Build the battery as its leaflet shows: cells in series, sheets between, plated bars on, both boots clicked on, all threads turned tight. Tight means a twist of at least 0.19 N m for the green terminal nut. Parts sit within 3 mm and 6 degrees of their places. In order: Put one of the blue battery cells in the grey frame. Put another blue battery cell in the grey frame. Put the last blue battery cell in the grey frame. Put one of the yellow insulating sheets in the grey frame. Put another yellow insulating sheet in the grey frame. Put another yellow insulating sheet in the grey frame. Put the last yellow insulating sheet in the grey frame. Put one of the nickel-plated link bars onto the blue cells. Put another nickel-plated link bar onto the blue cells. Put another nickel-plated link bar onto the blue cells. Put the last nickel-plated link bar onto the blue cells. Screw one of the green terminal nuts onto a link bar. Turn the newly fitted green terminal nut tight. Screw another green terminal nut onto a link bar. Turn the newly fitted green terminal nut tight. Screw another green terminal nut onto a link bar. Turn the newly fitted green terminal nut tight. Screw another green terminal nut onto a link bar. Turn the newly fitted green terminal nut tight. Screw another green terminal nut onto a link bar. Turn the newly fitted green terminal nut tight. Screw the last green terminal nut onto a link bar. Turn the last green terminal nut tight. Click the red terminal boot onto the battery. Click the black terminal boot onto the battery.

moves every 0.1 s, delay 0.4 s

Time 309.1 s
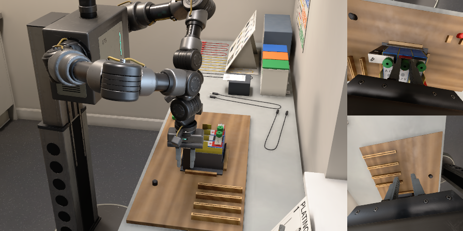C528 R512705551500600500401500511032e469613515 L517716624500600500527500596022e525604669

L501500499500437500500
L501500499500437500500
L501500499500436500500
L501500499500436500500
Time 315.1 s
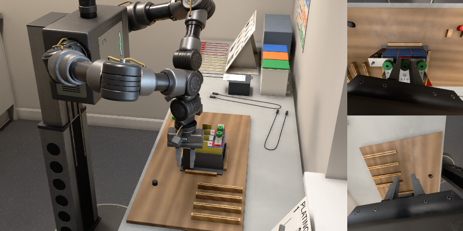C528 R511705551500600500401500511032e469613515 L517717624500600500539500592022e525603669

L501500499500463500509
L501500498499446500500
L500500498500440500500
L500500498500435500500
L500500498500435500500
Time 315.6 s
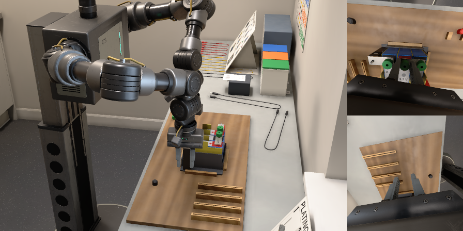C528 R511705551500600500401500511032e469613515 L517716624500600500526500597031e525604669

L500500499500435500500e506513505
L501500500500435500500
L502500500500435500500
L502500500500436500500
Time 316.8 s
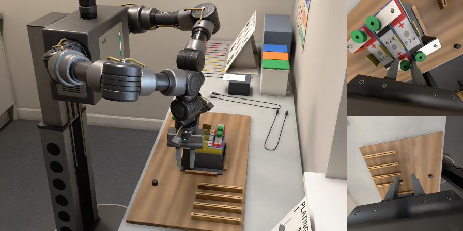C528 R511705551500600500401500511032e469614515 L518717623500600500423500436031e532620676

L499500502500435500500
L499500502500435500500e500499500
L498500502500435501500e500501500
L499499501500436500500e500498500
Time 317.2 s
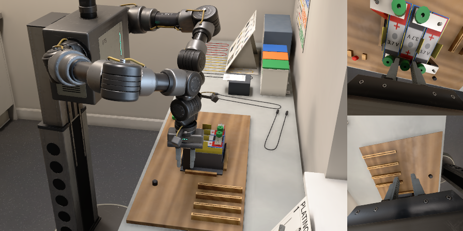C528 R511705551500600500401500511032e469614515 L518717624500600500499500400031e533622678

L498500501500435500500e500499500
L498500501500435500500
L498500500500434501500e500498500
L498500500500436501500e500499500
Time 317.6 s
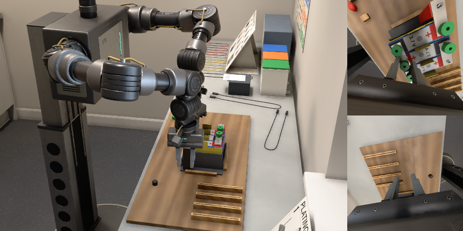C528 R512705551500600500401500511032e469613515 L518717625500600500575500434031e533622678

L499499499500442500500
L499500500500453500481
L500500500500486500500e500501500
L501500501500522500500
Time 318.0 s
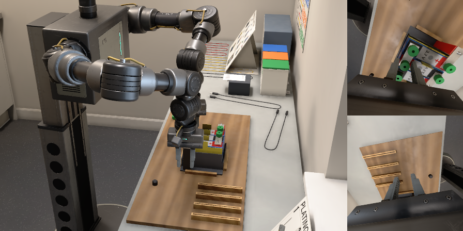C528 R512705551500600500401500511032e469613515 L517717625500600500599500516031e533623678

L501501501500549500500
L502501501500560500500
L502501501500564500500e497485497
L502501500500566500500
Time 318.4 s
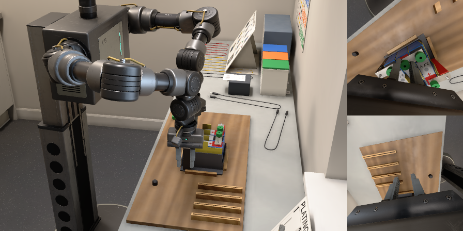C528 R511705551500600500401500511032e469613515 L517716624500600500583500555023e533624678

L502501500500565499500
L502500500500565499500e495485495
L502500499500565500500
L502500499500564499500
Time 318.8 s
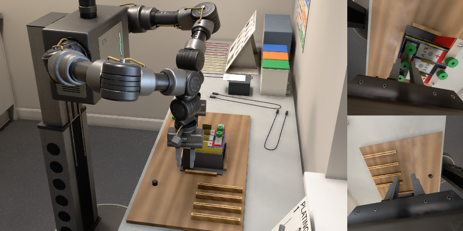C528 R511705551500600500401500511032e469613515 L518716625500600500598500480023e532619677

L501500499500565499500e493485492
L501500498500566499500
L501500498500565499500
L500500498500565499500
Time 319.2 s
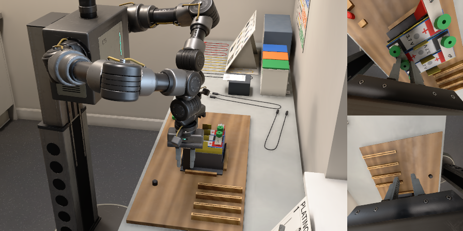C528 R511705551500600500401500511032e469614515 L518717624500600500549500413023e530614675

L500500498500565499500e496494496
L500500499500565499500e499499499
L499500499500565500500
L499500499500565500500e500500500
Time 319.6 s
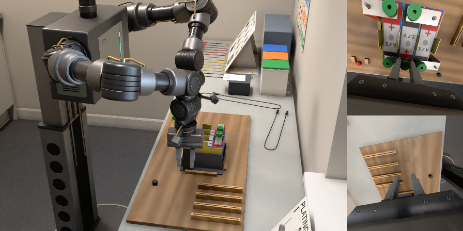C528 R511705551500600500401500511032e469613515 L518717624500600500465500406023e528609672

L499500499500564499500
L499500500500565500500e501502501
L499500500500565500500e500500500
L499500501500565500500e502502502
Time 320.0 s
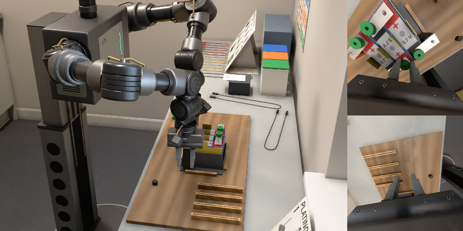C528 R512705551500600500401500511032e469613515 L518717623500600500406500466023e527607670

L499500501500565500500e500499500
L499500501500566500500e501501501
L499500501500565499500
L500501502500564500500e498495499
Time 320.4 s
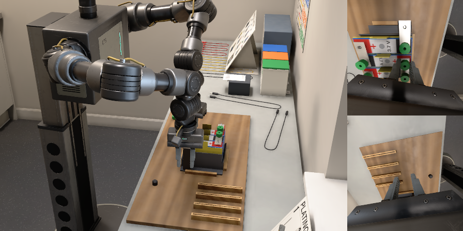C528 R511705551500600500401500511032e469614515 L517717623500600500413500549023e527607670

L500500502500559500500
L500500501500550500500
L500500501500531500500
L500500501500513500500
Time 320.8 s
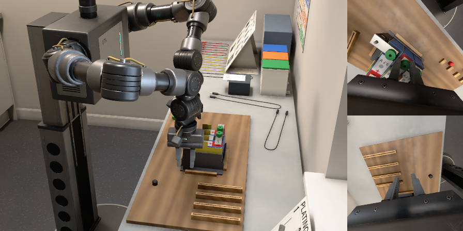C528 R512705551500600500401500511032e469613515 L517717624500600500482500598023e527607670

L500500500500503500500
hold
hold
L499501500500482500510
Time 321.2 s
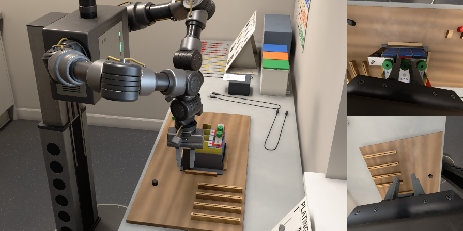C528 R511705551500600500401500511032e469613515 L517717624500600500537500593023e525604669

L499501499500463500508
L499501499499446500500
L500500499499439500500
L500500499500436500500
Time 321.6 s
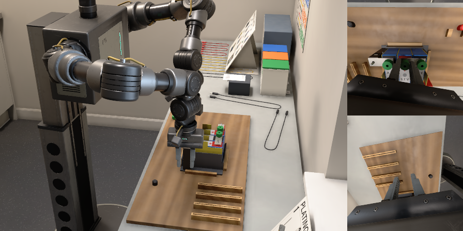C528 R511705551500600500401500511032e469613515 L517717624500600500538500593023e525604669

L501500499500435500500e505512504
L501500498500436500500
L501500499500436500500
L501500499500435500500
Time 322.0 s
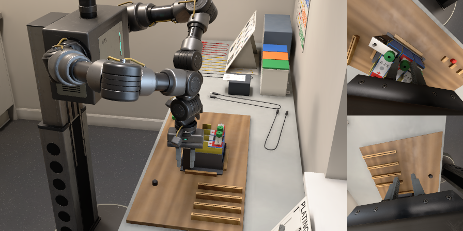C528 R512705551500600500401500511032e469613515 L517717624500600499468501595031e527608671

L502500500500435500500
L502500500499435500500
L502500501499435500500
L501500501500436500500e504511505
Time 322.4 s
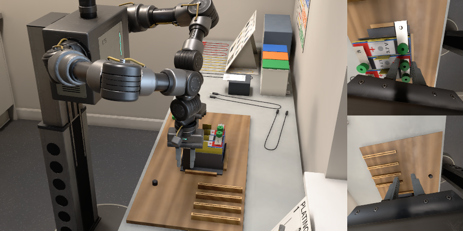C528 R511705551500600500401500511032e469613515 L517717623500600500407500537031e529613673

L501500501500436501500
L501500501500436500500e501506501
L501500502500435500500e501502502
L500500502500436500500
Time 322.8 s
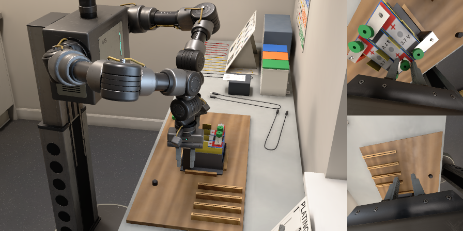C528 R512705551500600500401500511032e469613515 L518717623500600499412500453031e532619676

L500500502500435500500e501499502
L500500502500435501500e501500502
L500499502500435500500e499496499
L498500502500435500500e500499500
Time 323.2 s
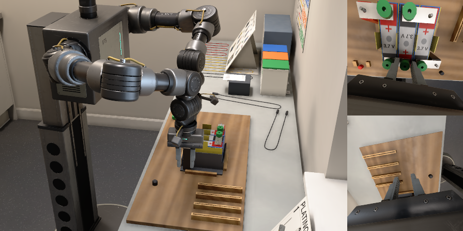C528 R512705551500600500401500511032e469613515 L518717624500600500478500402031e533622677

L498500501500436500500e500499500
L498500501500435501500e500499500
L498500501500435501500
L499500501500435500500e500499500
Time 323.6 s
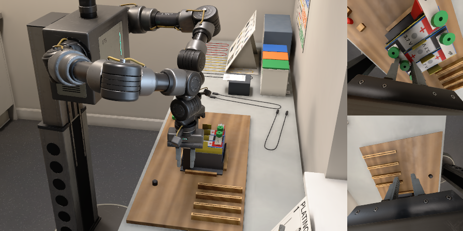C528 R512705551500600500401500511032e469613515 L518717624500600500560499420031e533622678

L498500501500435500500e500499500
L498499499500441500500
L498499499500452500481
L500500500500487500500
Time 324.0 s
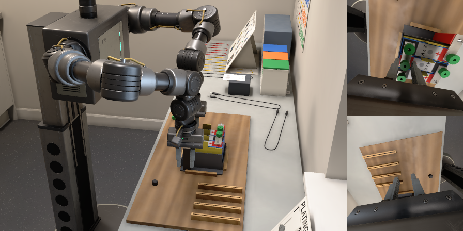C528 R511705551500600500401500511032e469613515 L517717625500600500600500494031e533622678

L501501501500523500500e499495499
L501501501500549500500
L501501501500559500500e497486497
L502501500500564500500
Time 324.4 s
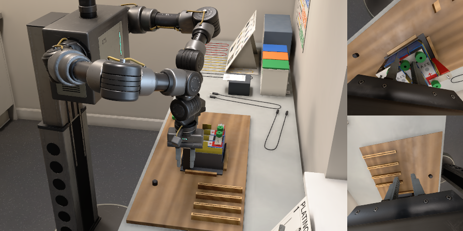C528 R511705551500600500401500511032e469613515 L517717625501600500580500561026e533624678

L502501500500565500500
L501501499500565500500e495486494
L501501499500565500500
L501501499500566500500
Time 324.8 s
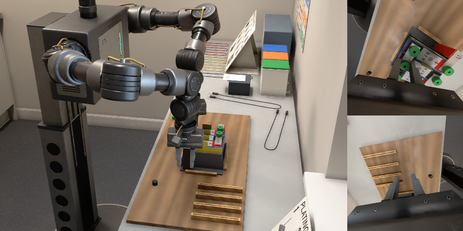C528 R511705551500600500401500511032e469613515 L517717625500600500600500502024e533621677

L501501499500565500500
L500501498500564499500e492484491
L500501498500564499500
L499501498500565499500
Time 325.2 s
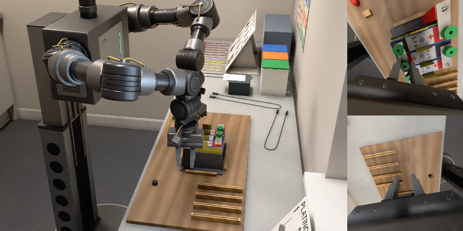C528 R511705551500600500401500511032e469613515 L518717624500600499566500425024e531615675

L499501499500566499500e495493494
L499501499500565499500
L498501499500565499500e499500498
L498501499500565499500
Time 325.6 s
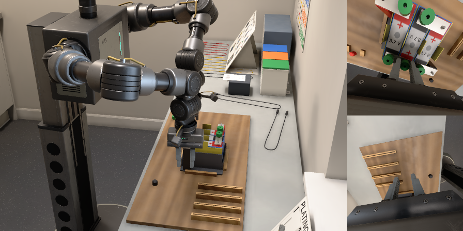C528 R511705551500600500401500511032e469613515 L518717624500600500486500401024e528610672

L498501500500565500500e501503500
L498501500500565500500e500501499
L498501501500565499500e501504500
L498501501500564499500
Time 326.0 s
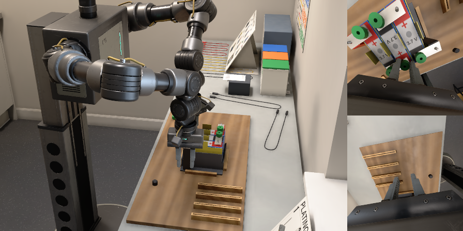C528 R511705551500600500401500511032e469613515 L518717623500600500415500447024e527607670

L498501501500564499500e500501500
L499501502500565499500e500501500
L499501502500565499500e502503502
L499501502500565499500e501500501
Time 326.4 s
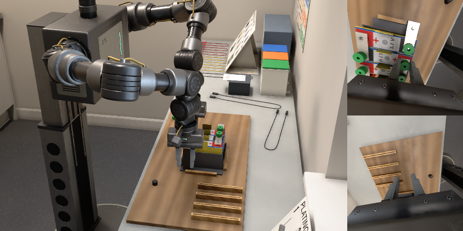C528 R511705551500600500401500511032e469613515 L517717623500600500405500530024e527607670

L500501502500564499500
L500501502500559500500
L500501501500549500500
L500501501500532499500
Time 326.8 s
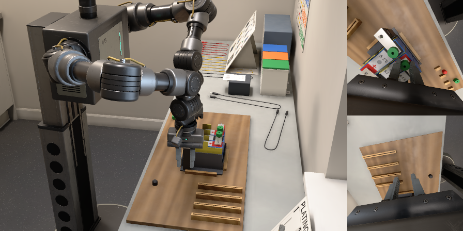C528 R511705551500600500401500511032e469613515 L517717624500600500461500592024e527607670

hold
hold
hold
L500501500500482500510
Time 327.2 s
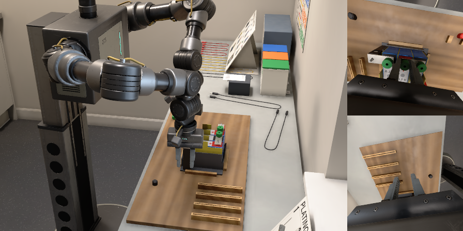C528 R511705551500600500401500511032e469613515 L517717624500600500532500595024e525605669

L500501499500463500507
L500501499500446500500
L500500498499439500500
L500500498499435500500
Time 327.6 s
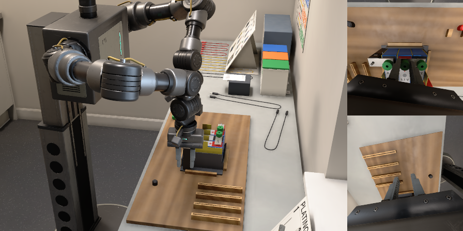C528 R511705551500600500401500511032e469613515 L517717624500600500538500593024e525604669

L501500498500435500500e507512507
L501500499500435500500
L501499499500435500500
L502500499500434500500
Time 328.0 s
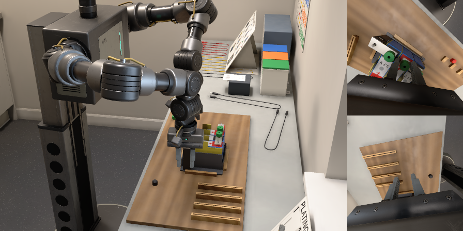C528 R512705551500600500401500511032e469613515 L517717624500600500469500595031e527608671

L502500500500434500500
L502500500500436500500
L501500501500435500500e504512505
L501500501500436500500
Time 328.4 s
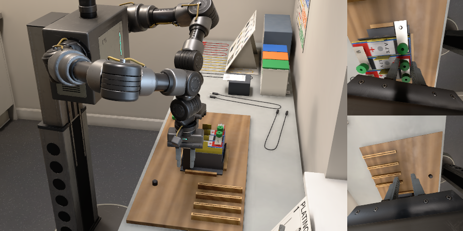C528 R511705551500600500401500511032e469613515 L517717623500600500407500537031e530614673

L501500501500436500500
L501500501500435500500e503508504
L501500502500435500500e501502502
L501500502500435500500e501500502
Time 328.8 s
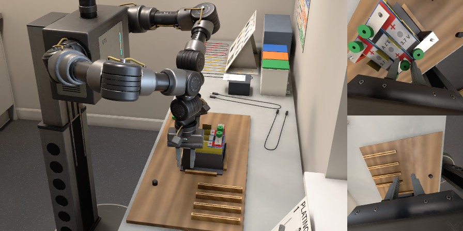C528 R512705551500600500401500511032e469613515 L518717623500600500412500453031e532619676

L500500502500436500500e501498502
L499500502500435500500
L499500502500435500500e501499502
L499500502500435501500e500499501
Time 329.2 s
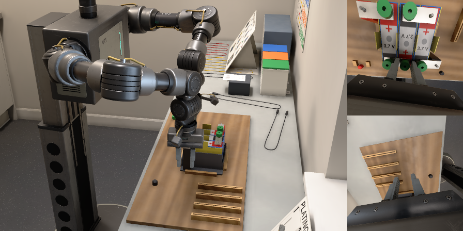C528 R512705551500600500401500511032e469613515 L518717624500600500478500403031e533623677

L499500501500436500500e500499500
L498500501500441500500e500497500
L498500501500452500482
L500499500500486500500
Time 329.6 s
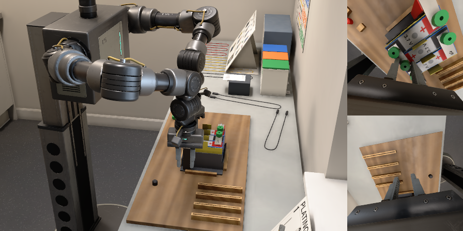C528 R511705551500600500401500511032e469613515 L518717624500600500560499420031e533623678

L501500500500522500500e499493499
L501500500500549500500
L501500499500559500500
L501500499500564500500e495485494
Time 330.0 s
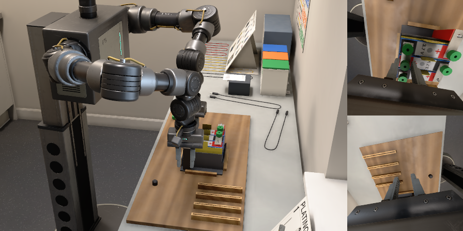C528 R511705551500600500401500511032e469613515 L517717625500600500598499478027e533622678

L501500499500564500500
L500500499500563500500
L500500498500564500500
L500500498500563499500e492486490
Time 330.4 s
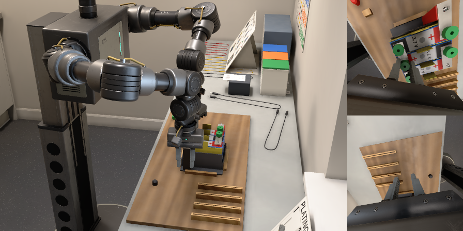C528 R511705551500600500401500511032e469613515 L518717624500600499567500425024e532619677

L499500498500564499500
L499500499500563499500
L499500499500564499500
L498500499500564499500e495494494
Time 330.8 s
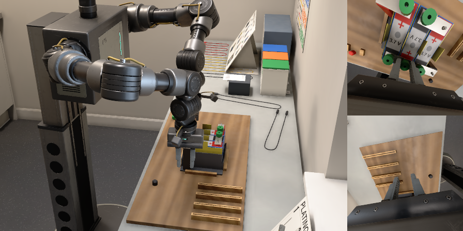C528 R512705551500600500401500511032e469613515 L518717624500600500488500401024e530614675

L498500499500562499500
L498500500500555500500e499498499
L499500500500545500500e500502499
L499500500500536499500
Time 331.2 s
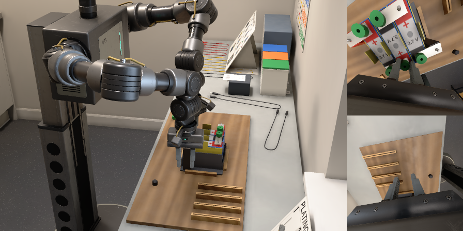C528 R512705551500600500401500511032e469613515 L518717623500600500417500444024e528609671

L499500500500531500500
L499500500500526500500
L499500500500522500500e501501501
L499500501500519500500e504505504
